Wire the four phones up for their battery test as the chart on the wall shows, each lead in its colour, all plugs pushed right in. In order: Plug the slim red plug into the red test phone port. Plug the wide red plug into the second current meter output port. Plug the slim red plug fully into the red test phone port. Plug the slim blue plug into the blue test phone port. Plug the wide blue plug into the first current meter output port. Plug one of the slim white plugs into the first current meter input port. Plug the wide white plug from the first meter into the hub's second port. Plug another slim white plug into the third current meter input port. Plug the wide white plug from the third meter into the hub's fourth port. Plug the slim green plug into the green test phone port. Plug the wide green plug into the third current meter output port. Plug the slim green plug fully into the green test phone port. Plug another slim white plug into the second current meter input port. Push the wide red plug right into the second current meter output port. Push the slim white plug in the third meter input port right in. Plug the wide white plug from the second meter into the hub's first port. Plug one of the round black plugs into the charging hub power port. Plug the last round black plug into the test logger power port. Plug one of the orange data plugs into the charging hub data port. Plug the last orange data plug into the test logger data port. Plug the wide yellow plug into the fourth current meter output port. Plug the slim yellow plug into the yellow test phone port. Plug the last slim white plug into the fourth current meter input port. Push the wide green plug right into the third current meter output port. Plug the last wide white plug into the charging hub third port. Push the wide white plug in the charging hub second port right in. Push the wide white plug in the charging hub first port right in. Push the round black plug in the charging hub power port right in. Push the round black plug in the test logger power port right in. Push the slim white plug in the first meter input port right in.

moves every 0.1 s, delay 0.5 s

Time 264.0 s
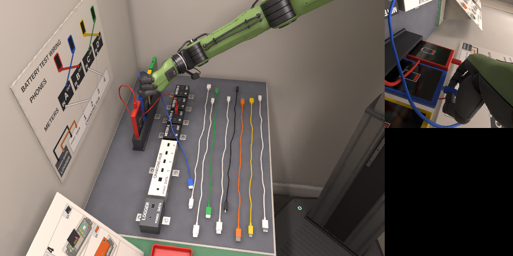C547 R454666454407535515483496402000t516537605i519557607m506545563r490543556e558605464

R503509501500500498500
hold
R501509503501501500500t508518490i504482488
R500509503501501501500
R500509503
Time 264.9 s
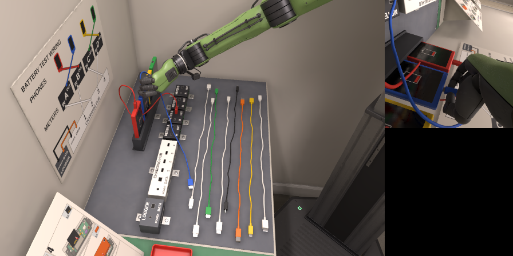C547 R454667454408535514483496402000t515537605i519557607m506545563r490543556e558605464

R504510503500500498500
R502510503
R500508503501501500500
hold
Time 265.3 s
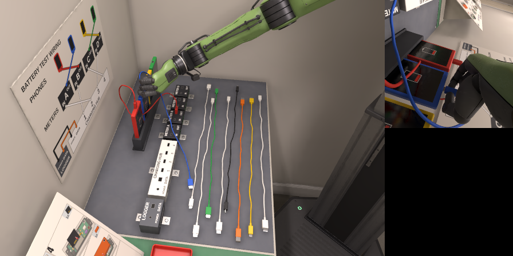C547 R454667454407534515483495402000t517537605i518557607m506545563r490543556e557605463

hold
hold
hold
R502506504
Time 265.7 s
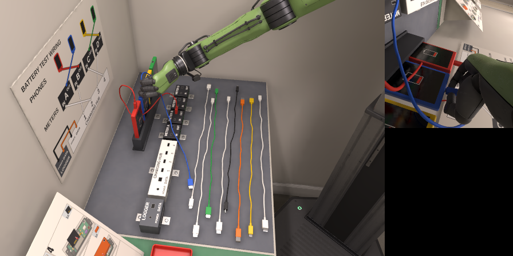C547 R455668454408535514483495402000t514537604i518557607m506545563r490543556e558606463

hold
R502507504501501500500t507517490
R501507505
hold
hold
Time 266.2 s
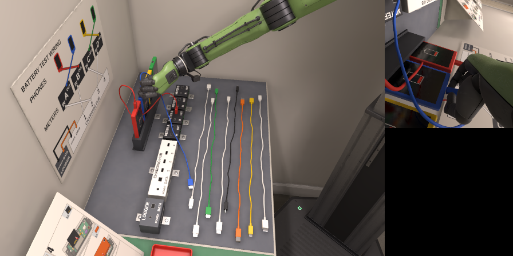C547 R454668454407534515483495402000t514538604i518558607m506545563r490543556e558606462

R501506503t505513493i503485492
R500505502500501500500t502505498i501494498
R500505501t500499500i500501500
Rt500498501i500502500
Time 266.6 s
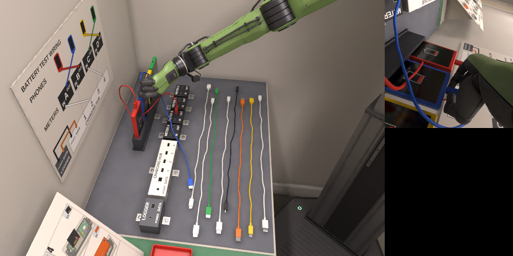C547 R454668454407534515482496402000t515538604i518558607m506545563r490543556e557606462

Rt501497500i500502499
R501502501500500500500t500496500i500503499
R505501500500498499500
R509500499500496499500
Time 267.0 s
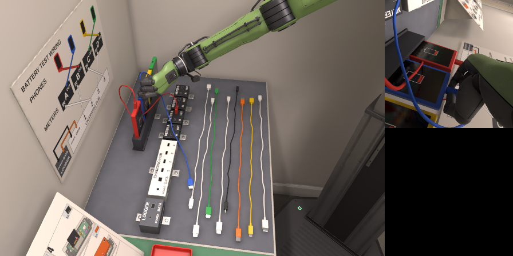C547 R454668454407534515482495402000t514537605i518558608m506545563r490543556e557606462

R512496499500494498500i500501500
R513490499500492496500
R511485499500492496500t501500500m500499502r500499502
R508485499500493496500t502499501m500499506r500499505
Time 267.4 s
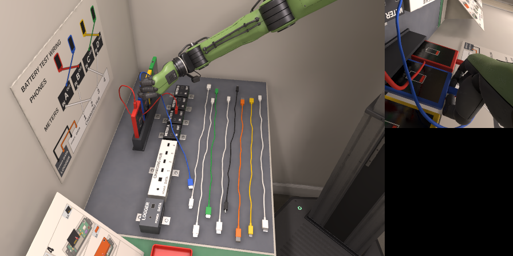C547 R454669455407534515482495402005t515533605i518562607m506545563r490543556e557606462

R505491499m500498507r500499506
Rt502498501m500499507r500499505
Ri500501501m500500506r500499505
Rr500499504
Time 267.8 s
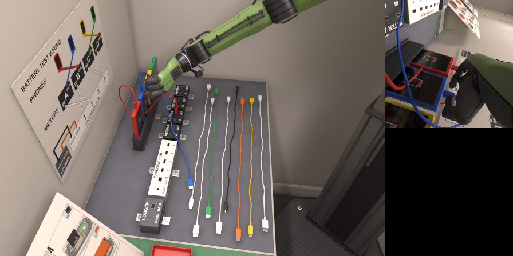C547 R459666454408538506492496400007t514532605i518563607m506545563r490543556e561603469

R500499500r500499503
R496497499m500500501
R492495499499502501500
R488495499500504502500
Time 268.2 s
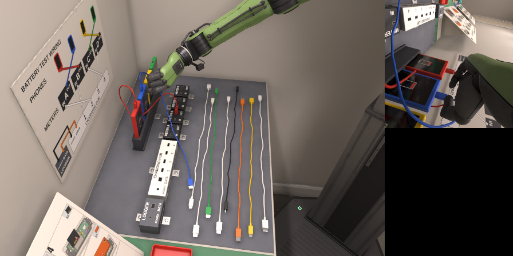C547 R461664454409541502496496400008t517530606i518564607m506543571r490541562e562599474

R486497499500505502500
R489499499500505502500
R493500499500503502500
R497500499
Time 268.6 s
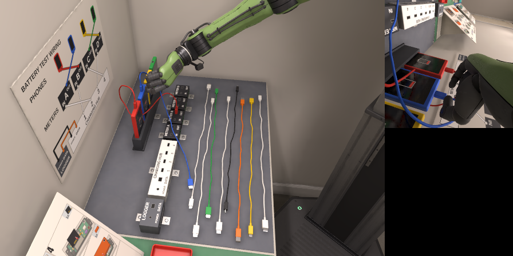C547 R459663453409540502495496400009t517530606i518564608m506543574r490540566e561599474

hold
hold
Rt500505501i500495500
hold
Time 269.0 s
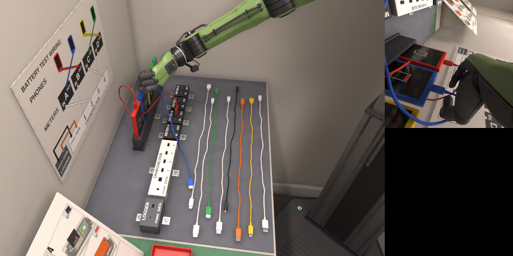C547 R454662453408538508489495401009t517530606i518564608m506543574r490540566e559600471

Ri500495500
Ri501495500
Ri501495500
Rt501501500i501494500
Rt500502499i500495499
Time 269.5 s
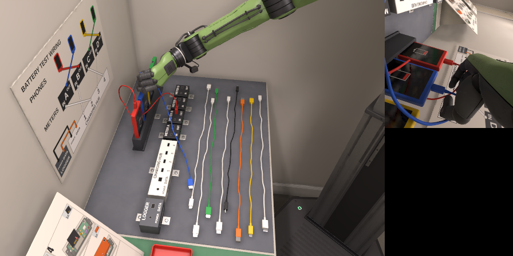C547 R454662453408537509489495401006t517532606i518562608m506543574r490540566e559601470

Rt500503499i500495499
Rt500499499i500497499
Rt501503498i501496498
Rt501508496i502492495m500500497r500500497
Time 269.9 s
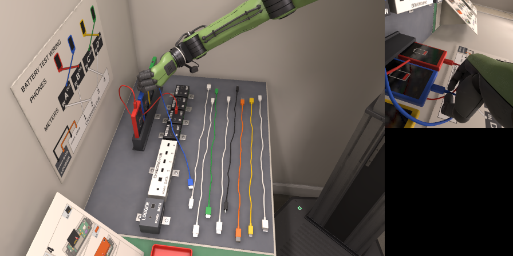C547 R454662453408537509489495401000t517535607i519556608m506543574r490540566e559601470

Rt501512494i502490493
R500500500i501490493m500500497r500500497
Rt501511494m500500497r500500497
Ri501489493m500500497
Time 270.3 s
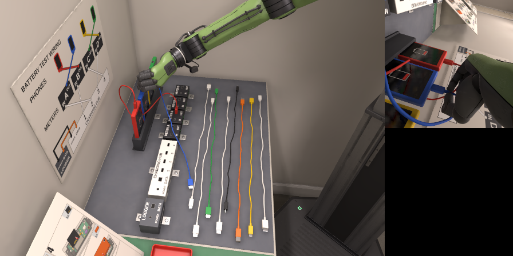C547 R454662453408537509489495401000t517535607i519553608m506543574r490540566e559601470

Rm500500497r500500497
Rt501511494m500500497r500500497
R500501500m500500497
R501502500m500500497r500501498
R501503501m500500497r500501498
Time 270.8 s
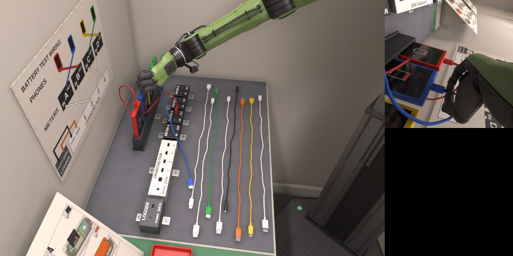C547 R454661453408537509489495401000t518537605i521552607m506543570r490540562e559601470

R501504501500501500500
R501505501
R501506502m500502499r500502499
R501506502
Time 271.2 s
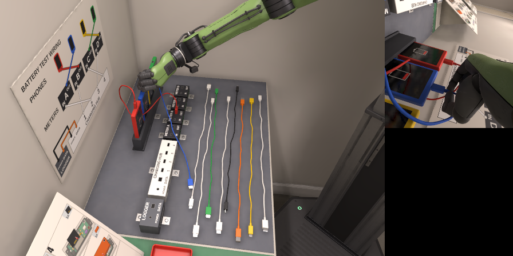C547 R454662453408537509489495401000t517538605i519552607m506543566r490540558e559601470

R501507503501501500500
R501508503
R501509502
R501509502500501500500
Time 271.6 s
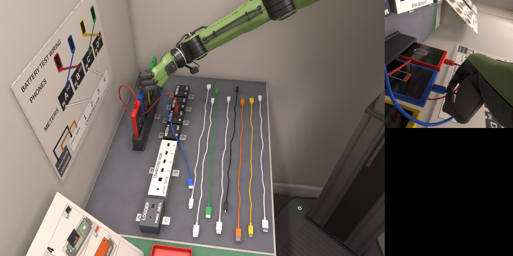C547 R454662453407537509488495401000t516538605i519552607m506543563r490541557e559601469

hold
R501508503
hold
hold
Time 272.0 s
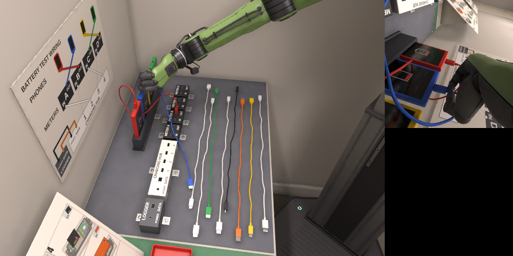C547 R454663454407536510488495401000t515538604i519552607m506545563r490543556e559602468

R499504501t504508497i502490494m500499501r499500501
R498501501500500500500t503502500i500498497m500498504r500498504
R499501500500499500500t503494502i499508500m500500506r500498508
R501500500500499499500t502491503i498511500m500499507r500499507
R507498500500497499500t502491503i499512501r500499506
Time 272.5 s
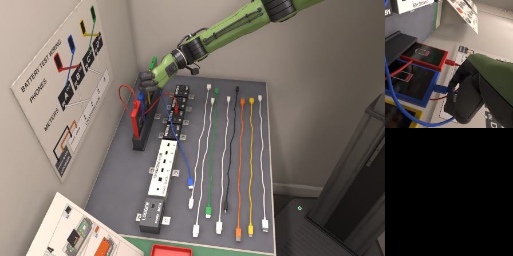C547 R454663454407536510488495401000t515539604i519552607m506545563r490543556e559602468

R511495499500494498500t500494501i499506500m500500502
R514493499500493497500t500498500i500502500m500500502r500499502
R514493499500493496500t500500499i500499500m500500504
R509496500500495497500
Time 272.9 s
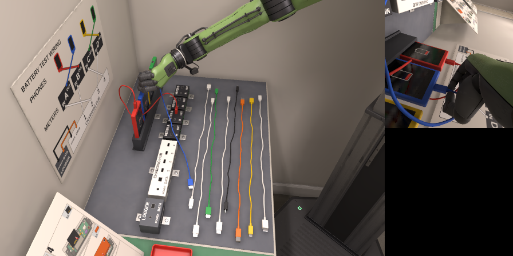C547 R454663454407537509488495401000t517536605i519556607m506544567r490541561e559602469

hold
R501499499
hold
hold
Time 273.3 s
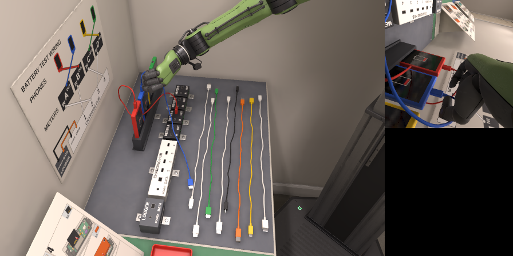C547 R459661453408540502496495400010t518529607i518565608m506544571r490540566e560599473

hold
R506495501502496499500t500498500i500502500
R512491500503492497500
R519493491499493490500
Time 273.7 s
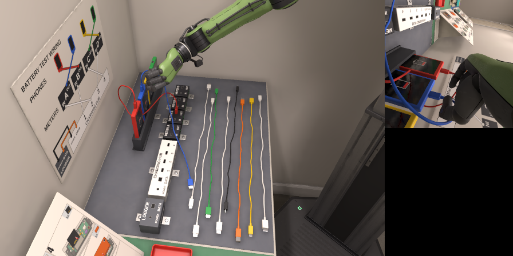C547 R460660453409542499499495400009t518529606i518564608m506543574r490540566e561596476

R525498480493497482500
R524504475489503479500
R520507474487508479500
R516509476486512480500
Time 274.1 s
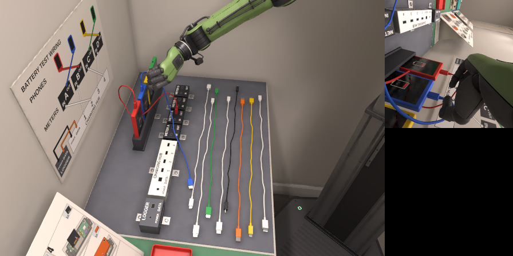C547 R462659453410543496503497400011t518529606i518565608m506543574r490540566e561595477

R515509477486513481500
R514509478486514482500
R514509479486515482500
R514509480486516483500
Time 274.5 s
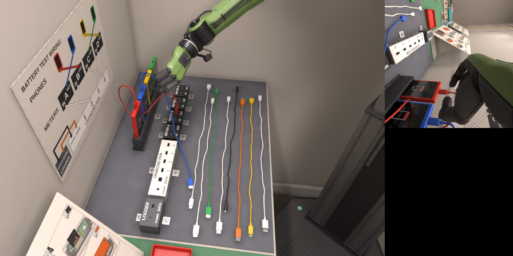C547 R472660445423563489502485401012t518528606i518566608m506543574r490540566e562587483

R515510482486516483500
R518512484487516483500
R521514487489516483500
R520513493492512487500
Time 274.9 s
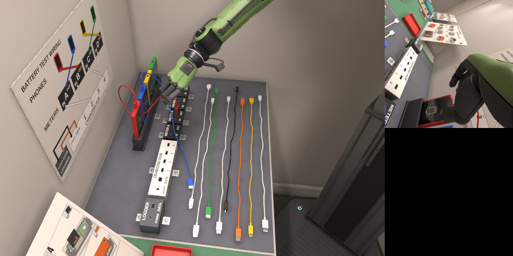C547 R478665435441580488475468409012t518528606i518566608m506543574r490540566e564589484

R517511498496508491500
R510506500499504495500
R504502500
hold
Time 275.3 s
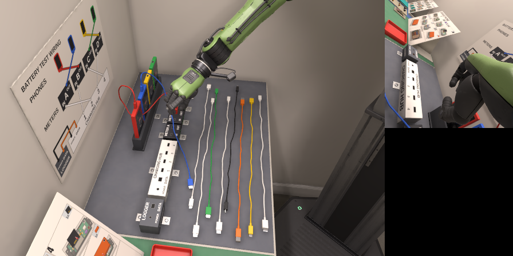C547 R486670427460590483446462425012t518528606i518566608m506543574r490540566e568593483

hold
B500500501
B501500510
B503500527
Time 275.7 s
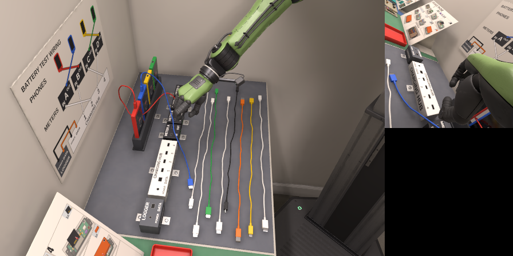C547 R492674426468593482434465434012t518528606i518566608m506543574r490540566e571595484

B506500545
R499500497 B507500558
R499500496500500500500 B508500563
B508500561
B507500552
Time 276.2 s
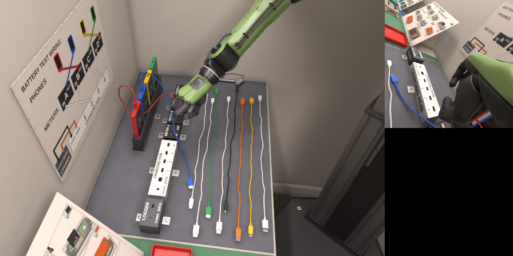C547 R492674423469593481435465432012t518528606i518566608m506543574r490540566e571595483

B504500537
R501500502 B502500517
R500500503
hold
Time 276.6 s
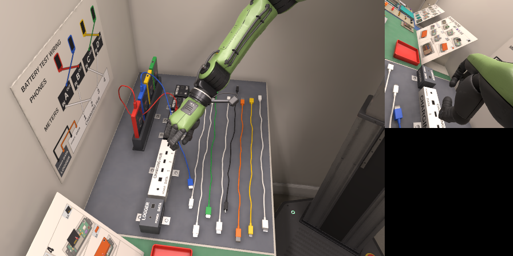C547 R488674394472593476448464423012t518528606i518566608m506543574r490540566e557595468

hold
hold
hold
hold
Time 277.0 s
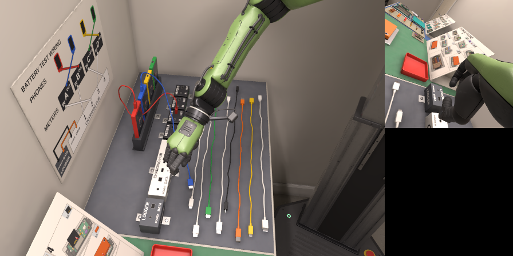C547 R489674378475593474455465418012t518528606i518566608m506543574r490540566e549595456

hold
R505507502499504496500
R511516504497508492500
R518525506496513488500
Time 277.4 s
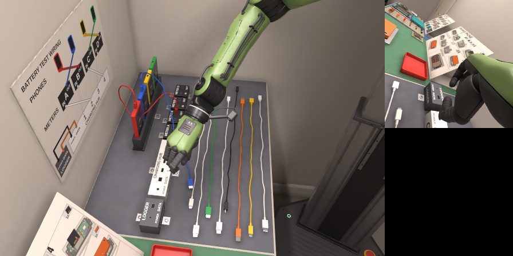C547 R489674379475593474455465418012t518528606i518566608m506543574r490540566e549595456

R523530507495517485500
R525532507495519483500
R524530507495519483500
R520526507495519484500
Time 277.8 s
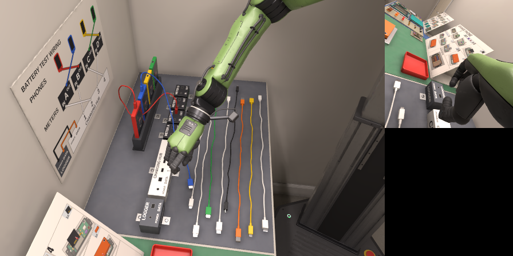C547 R490676380477594473450465421012t518528606i518566608m506543574r490540566e550596456

R516522509495520484500
R508517512495521485500
R498512515495521486500
R482507518496523489500
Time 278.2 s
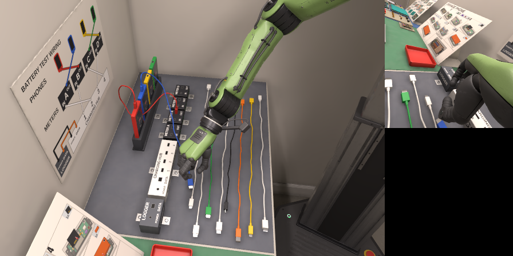C547 R500689382491595470426474439012t518528606i518566608m506543574r490540566e559604456

R470506519497523492500
R475509512497518495500
R488513504498512497500
R496509500500506498500
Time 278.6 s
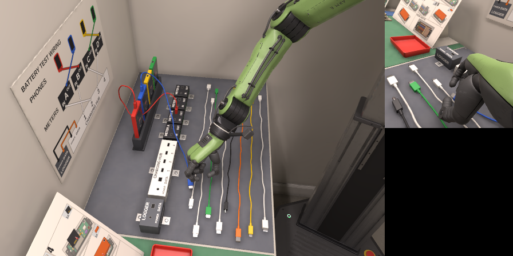C547 R506698386503593464407489466012t518528606i518566608m506543574r490540566e565609454

hold
R500500500500500500500
hold
hold
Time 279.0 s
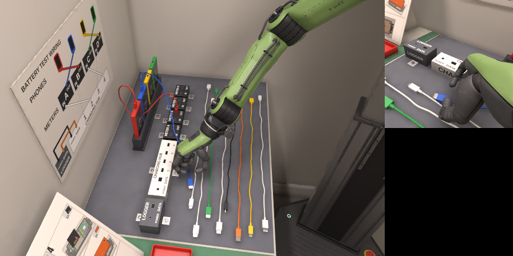C547 R497701393502591458400499495012t518528606i518566608m506543574r490540566e563610451

hold
R500502498500501500500
R501504497
R501505497
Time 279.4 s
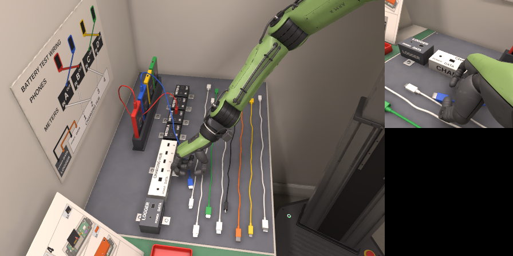C547 R496703393501591458400500498012t518528606i518566608m506543574r490540566e563612449

R500504496
R500504496500501500500
R500505497
R500505499
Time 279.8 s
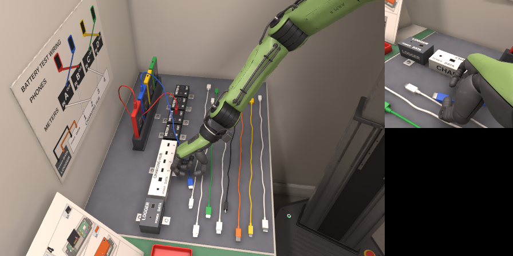C547 R496703392501590457400500499012t518528606i518566608m506543574r490540566e563612449

R500505499
R500506500
R500506500
R500505500
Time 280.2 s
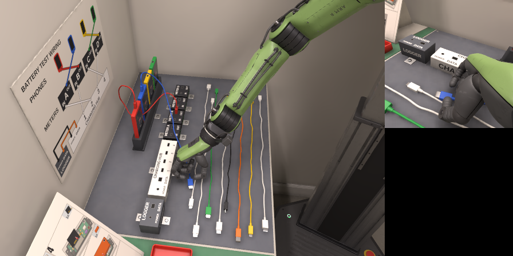C547 R496705391501591457400501499012t518528606i518566608m506543574r490540566e564614446

R500505499
R500504500
R500503500
hold
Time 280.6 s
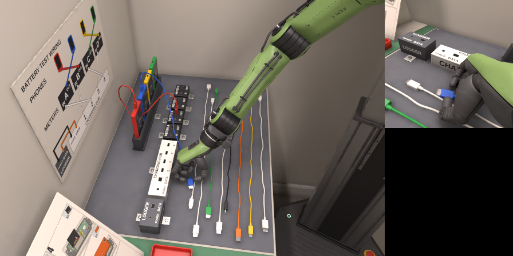C547 R496708391501590457400500500012t518528606i518566608m506543574r490540566e564616444

Rt499499502
hold
Rt499504502i500495500
hold
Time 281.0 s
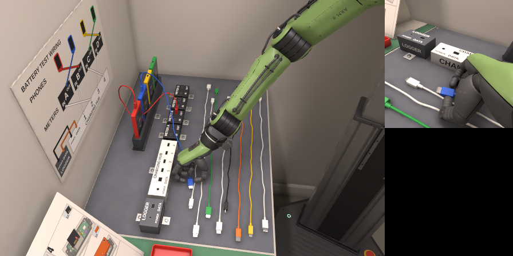C547 R496709391500590457400500500012t518528605i518566608m506543574r490540566e565617442

R499503500t499503501i500495500
Rt500498501i501495500
Ri501495500
Ri501495500
Rt499501500i500498499
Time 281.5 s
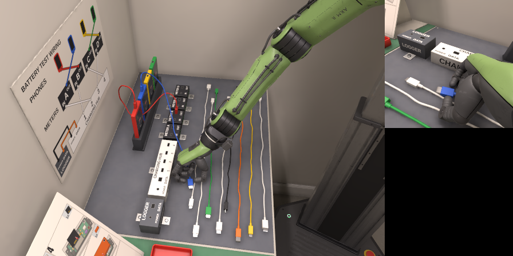C547 R496709391500590457400500500011t518528605i518565608m506543574r490540566e565617442

Rt500509498i501493496m500500498r500500498
Rt501516494i503487491m500500497r500500497
Rt501519492i503484489m500500497
Ri504482489m500500497r500500497
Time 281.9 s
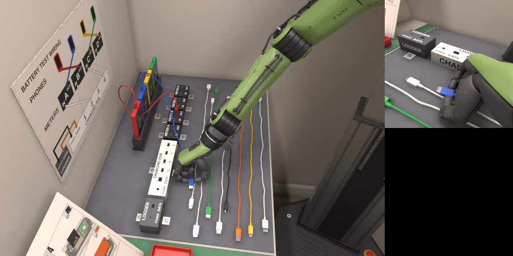C547 R496709391500590457400500500007t518529605i518559608m506543574r490540566e565617442

Rt501519491i504482488m500500497r500500497
Ri504481488m500500497
Ri504481487m500500497r500500497
hold
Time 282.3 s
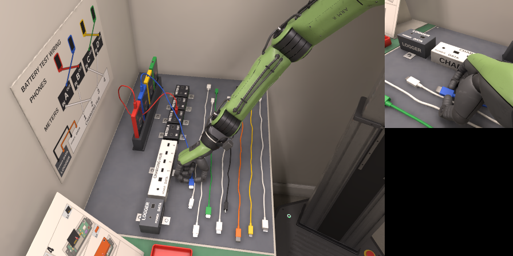C547 R497709391500590457400500500005t519531605i518558608m507544573r490540564e565617442

R497503498t501519490m500500497r500501497
R497498499
R497492499m500500497r500501498
R497488499
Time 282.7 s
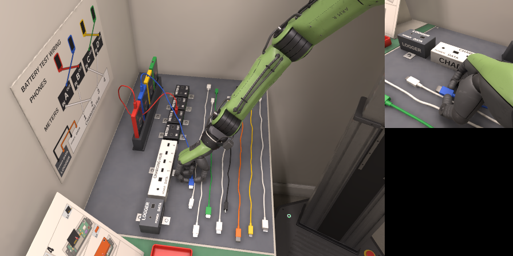C547 R497709391500590457400500500004t519532606i518558609m507544569r490540561e565617442

R500486500
R501489500i504480486m500501499r500502499
hold
hold
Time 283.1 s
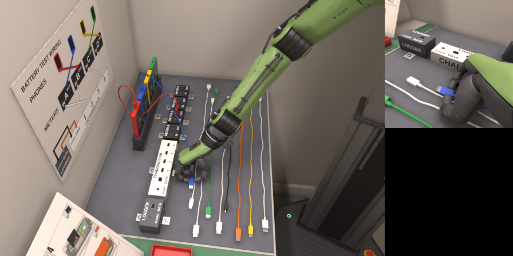C547 R497709391501591457400500500004t519532607i518558609m507544566r490541558e565616443

hold
hold
R502492500501495502500
R504484499502489504500
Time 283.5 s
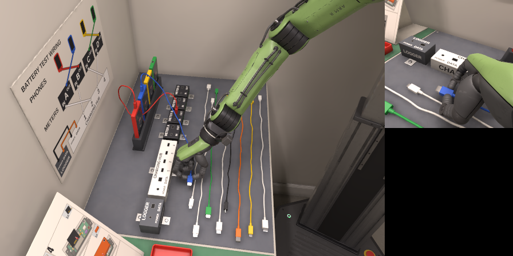C547 R496704391501591458400501500004t519532607i518558609m507544564r490542556e564614447

R511483496503483506500
R519487493505478508500
R524491491506476509500
R525494491505476510500
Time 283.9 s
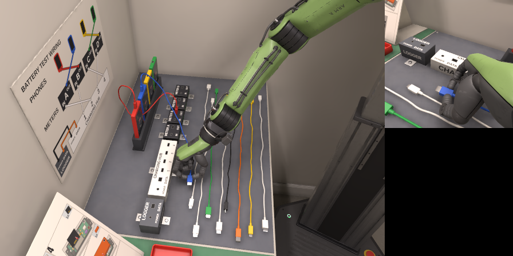C547 R496704391501591458400501500004t519532607i519558609m507545563r490543556e564613447

R524496491505477511500
R521497492505478512500
R517498494505478514500
R514498495505479515500
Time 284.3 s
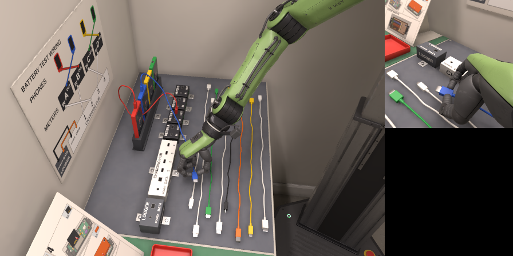C547 R500698389502593463403493476004t519532607i519558609m507545563r490543556e563609453

R509498495506480516500
R505497496506481517500
R499497498505482518500
R494496499505482518500
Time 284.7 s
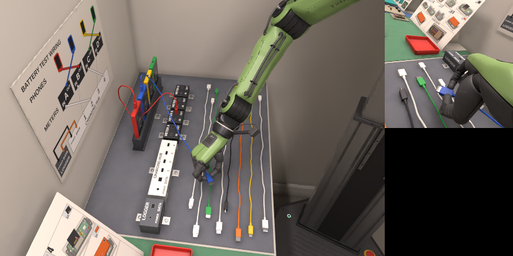C547 R510696385498596471419481444004t519532607i519558609m507545563r490543556e566608456

R487495500506484519500
R481494502507485520500
R474492504508485521500
R470490506508487520500
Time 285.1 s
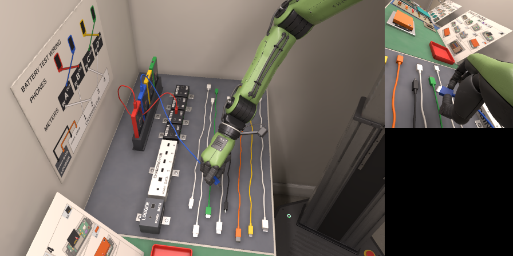C547 R513695383483596476446471421004t519532607i519558609m507545563r490543556e568608457

R472491506506490516500
R479493504504494511500
R489496502
R497498500501499502500
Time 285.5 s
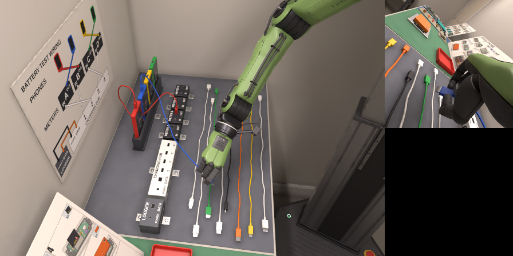C547 R507693384462590478476467409004t519532607i519558609m507545563r490543556e566608456

R500500500
hold
hold
hold
